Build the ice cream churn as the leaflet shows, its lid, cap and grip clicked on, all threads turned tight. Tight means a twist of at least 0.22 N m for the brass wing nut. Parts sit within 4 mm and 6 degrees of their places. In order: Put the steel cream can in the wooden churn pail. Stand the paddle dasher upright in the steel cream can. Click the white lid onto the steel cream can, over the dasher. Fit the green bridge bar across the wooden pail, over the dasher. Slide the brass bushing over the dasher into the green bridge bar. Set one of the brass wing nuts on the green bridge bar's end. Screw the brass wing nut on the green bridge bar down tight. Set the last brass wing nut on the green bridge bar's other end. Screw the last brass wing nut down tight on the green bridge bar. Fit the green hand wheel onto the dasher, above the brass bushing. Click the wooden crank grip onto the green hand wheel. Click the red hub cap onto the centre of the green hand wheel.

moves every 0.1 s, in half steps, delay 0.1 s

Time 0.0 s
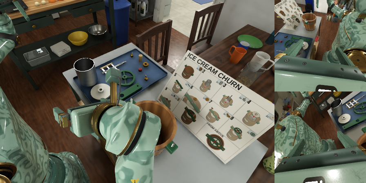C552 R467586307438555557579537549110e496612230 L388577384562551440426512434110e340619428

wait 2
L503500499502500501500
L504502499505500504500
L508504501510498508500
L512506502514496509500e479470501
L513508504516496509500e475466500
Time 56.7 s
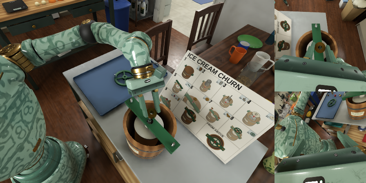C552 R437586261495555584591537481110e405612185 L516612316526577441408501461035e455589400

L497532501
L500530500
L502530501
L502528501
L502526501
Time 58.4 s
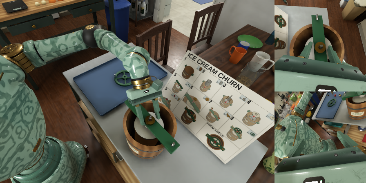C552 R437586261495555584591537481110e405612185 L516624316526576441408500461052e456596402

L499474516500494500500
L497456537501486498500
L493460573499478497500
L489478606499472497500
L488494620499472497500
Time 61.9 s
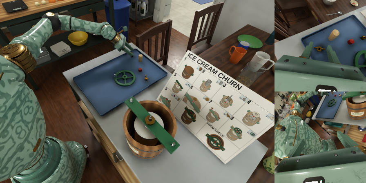C552 R437586261495555584591537481110e405612185 L499663463573568496495500400047e390609452

L498518499
L498504499
hold
L498500499500500500460
L500498500500500500460
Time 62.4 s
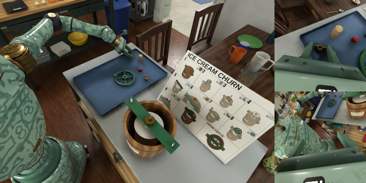C552 R437586261495555584591537481110e405612185 L499667463573568496495500400046e391609452

L500498500500500500461
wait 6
L499500497
hold
hold
hold
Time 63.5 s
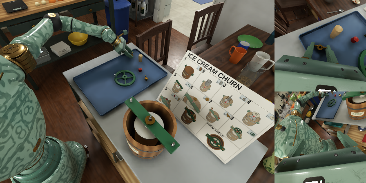C552 R437586261495555584591537481110e405612185 L499667463573568496495500400039e391609452

L501466498
L502434492
L504416474500502500500
L508410454500504500500
L514418437500506500500
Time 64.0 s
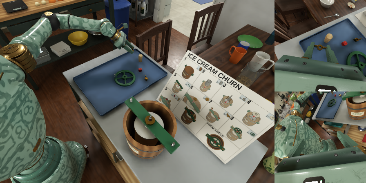C552 R437586261495555584591537481110e405612185 L500653459573568496494500400039e389608452

L516430423500506500500
L517440415500506500500
L519448409500506500500
L520454406500506500500
L519460403498506499500
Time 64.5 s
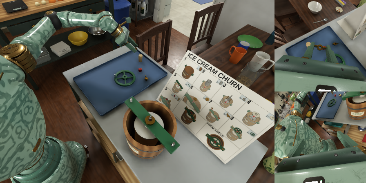C552 R437586261495555584591537481110e405612185 L504636439572569493490500401039e393606452

L519464401499506497500
L520468399501506498500
Re500498500 L518470399500506500500e558484483
L518472399
L520472399500506500500
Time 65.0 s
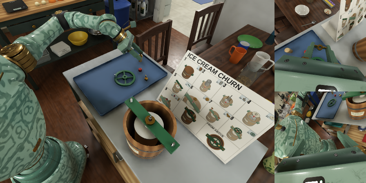C552 R437586261495555583591537481110e405612185 L511626409572568489484500401039e407604449

L520476399500506500500
L518474399498506499500
L518476399498506499500
L520478399501506498500
L518478399501506498500e563472447
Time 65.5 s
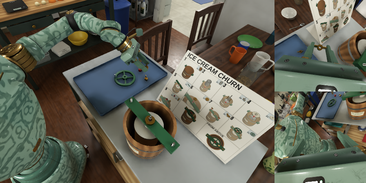C552 R437586261495555584591537481110e405612185 L517620380571568485479500402039e426599440

L518480399500506500500
L519482397500506500500
L521482397
L518484399498504499500
L518486399498506499500
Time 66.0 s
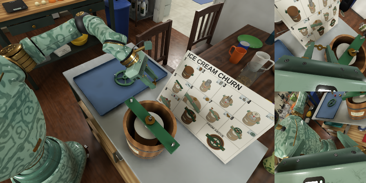C552 R437586261495555583591537481110e405612185 L523615351570569482475500403039e443592422

L518488399501506498500
L519488397501506498500
L519490397499506497500
L519492397498506499500
L521496397500506500500
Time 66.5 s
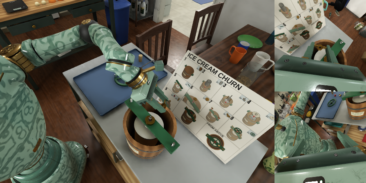C552 R437586261495555584591537481110e405612185 L528612326570568478470500405039e455589399

L519500397501506498500
L518506401499506497500
L515516421499506497500
L510526444
L504518474
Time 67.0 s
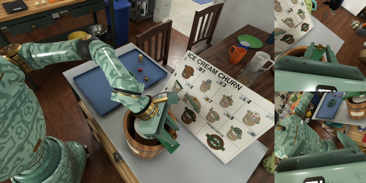C552 R437587261495555584591537481110e405612185 L534614297568568474464500407039e460590373

L502504494500502500500
hold
hold
L499512502
L501526504
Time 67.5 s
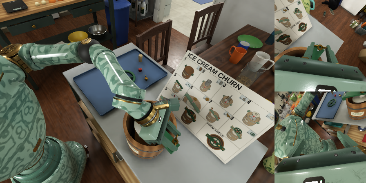C552 R437586261495555584591537481110e405612185 L535616295568568473464500407039e460591370

L501528504
L497522501501500503500
L498512499
hold
hold
hold
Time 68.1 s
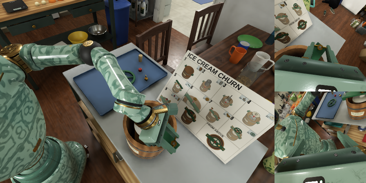C552 R437586261495555584591537481110e405612185 L535622295568569474464500407039e460594371

L497502501500500500513
hold
hold
L500498500
L509494497
L528486492501500498500
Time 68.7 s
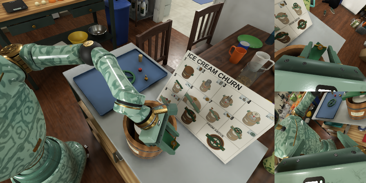C552 R437586261495555584591537481110e405612185 L535622295568569474464500407052e460594371

L530482497
L514488515
L494494525
L479496520
L468498521
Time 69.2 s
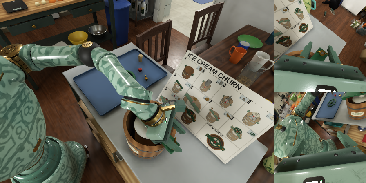C552 R437586261495555584591537481110e405612185 L539619297568568474464500407052e460594370

L460500531
L471502537
L500500532
L521500526
L535500528
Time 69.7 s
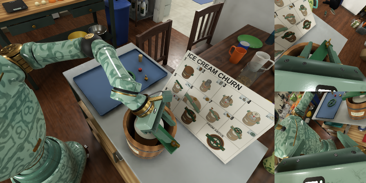C552 R437586261495555584591537481110e405612185 L533619304568568474464500407052e460593381

L537500521500498500500
L530502499
L526502477
L533502462
L525502462
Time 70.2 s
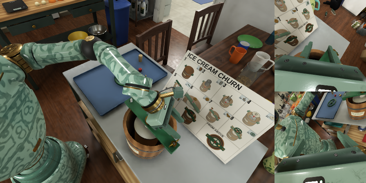C552 R437586261495555583591537481110e405612185 L541619306568568474464500407052e460594377

L499500470
L476496476
L464496476
L469498479
L485500489
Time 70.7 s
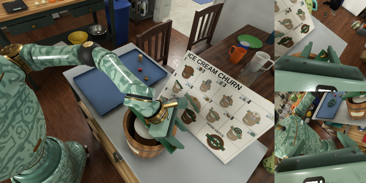C552 R437586261495555584591537481110e405612185 L541620298568568474465500407051e460594369

hold
hold
hold
L487500506
L476500515
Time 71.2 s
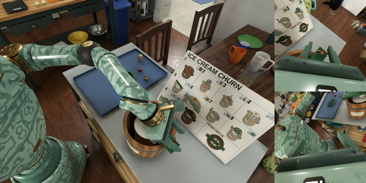C552 R437586261495555584591537481110e405612185 L539620297568568474464500407051e460594369

L465500529
L464500539
L486498536
L513498525
L529500526
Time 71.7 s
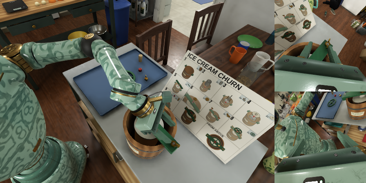C552 R437586261495555584591537481110e405612185 L533620304568568474464500407052e460593380

L537500529
L534502513
L527502488
L529502469
L532502460
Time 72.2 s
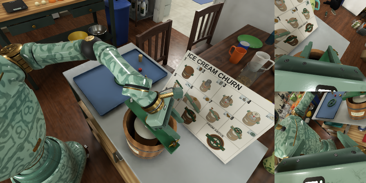C552 R437586261495555583591537481110e405612185 L541620306568568474464500407052e460594378

L516502465
L488498473
L469496473
L461496472
L466498489
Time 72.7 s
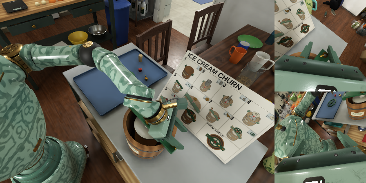C552 R437586261495555584591537481110e405612185 L541620298568568474465500407051e460594369

L473502512
L469502532
L466502541
L484500535
L511498525
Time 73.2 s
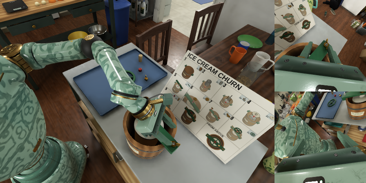C552 R437586261495555584591537481110e405612185 L532620303569568474464500407052e460593379

L530498524
L538500527
L532502512
L525502489
L531502470
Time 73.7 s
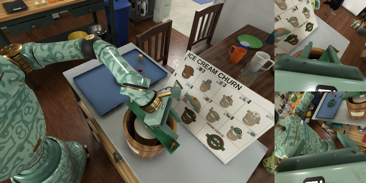C552 R437586261495555584591537481110e405612185 L539620307568568474464500407052e460594380

L534502461
L514502464
L486496472
L468496475499496497500
L460496474498494499500
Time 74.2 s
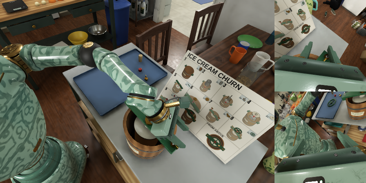C552 R437586261495555584591537481110e405612185 L543620299568568474465500406051e460595369

L466500489500494500500
L472502510502494501500
L465502529500494500500
L462500538499492502500
L481500534501492503500
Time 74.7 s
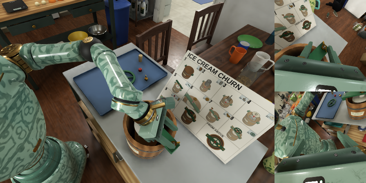C552 R437587261495555584591537481110e405612185 L533621301570568479471500404052e460592374

L506498527502494501500
L522498528500494500500
L529500533500492500500
L530500518500490500500
L525502493500492500500
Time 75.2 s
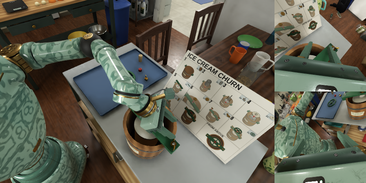C552 R437586261495555584591537481110e405612185 L536620308571568483478500403052e460592379

L531502474500492500500
L538502468502492501500
L518502470503492499500
L490498474501492498500
L473496474499492497500
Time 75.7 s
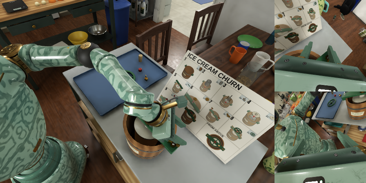C552 R437587261495555584591537481110e405612185 L543621303572569489484500401051e460592366

L468498469500494500500
L479500468500498500500
L490504472
L486510485
L477512499
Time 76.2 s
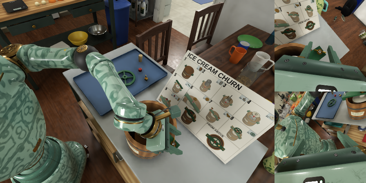C552 R437587261495555584591537481110e405612185 L538621295573568492489500401052e459591360

L482506505
hold
hold
L500500500500500500460
L497500501500500500460
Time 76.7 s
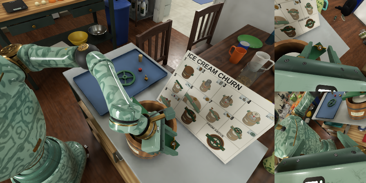C552 R437586261495555584591537481110e405612185 L535623295573568492489500401052e459591362

L497498501500500500460
hold
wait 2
L498498499500512500500
L498498499500526500500
L498498499500532500500
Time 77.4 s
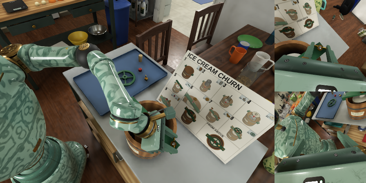C552 R437586261495555584591537481110e405612185 L535623295572568487482500402039e459592364

L498498499500530500500
L498498499500530500500
L496498499500530500500
L496498499500530500500
L496498499500532500500
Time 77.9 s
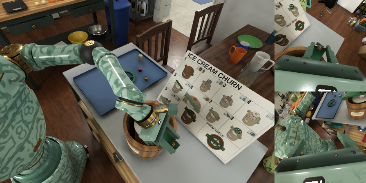C552 R437586261495555584591537481110e405612185 L535623295566568467455500411039e461595373

L496498499499532502500
L496498499500530500500
L498498499500520500500
hold
hold
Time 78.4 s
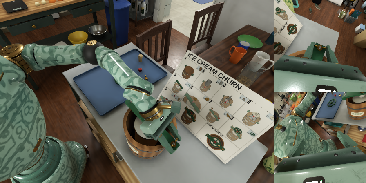C552 R437586261495555584591537481110e405612185 L535623295557568453437500423039e461598377

hold
L497498501500502500513
hold
hold
hold
L499496502
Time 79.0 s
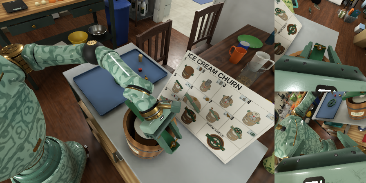C552 R437586261495555584591537481110e405612185 L535623295556568453436500423052e461598377

L498472506
L496448518501494503500
L494454559501482503500
L491472600501474503500
L490492621501472504500
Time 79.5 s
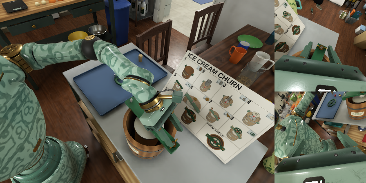C552 R437586261495555584591537481110e405612185 L534615301558569457441500419052e460593381

L489504625501472504500
L488514622503474505500
L486516622503476505500
L485520623501476504500e463498583
L485524623501476504500e460504577
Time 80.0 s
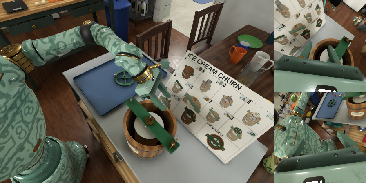C552 R437586261495555584591537481110e405612185 L531616334565571473463499407052e453592406

L486526622503476505500e461512569
L486530620503476505500e458516566
L486532620501478504500e454516563
L486534620501478504500
L485538617503478503500
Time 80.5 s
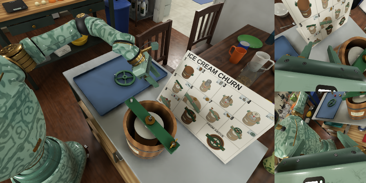C552 R437587261495555584591537481110e405612185 L527624368567574488484498401052e441595426

L486542613503478503500
L488550608501478504500
L488562603501476504500
L487576591501478503500
L489584572501482503500
